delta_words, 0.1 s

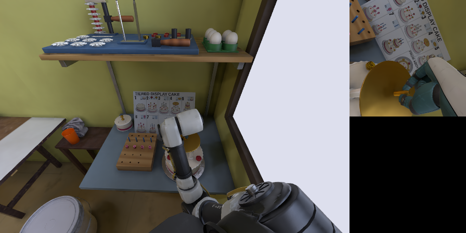R 49 458 408, 27 96 12, -35 -2 94, 0, tips 16 36 124, 16 56 125, 6 45 64, -10 42 57, -22 42 51. Base. Head -32 40. Camera 699, 0 65 76, 100 0 0

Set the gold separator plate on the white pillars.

R down 6 tipnear 1 tipleft 1t501508498i501494498m500500500r500500500l501499501 B500500500
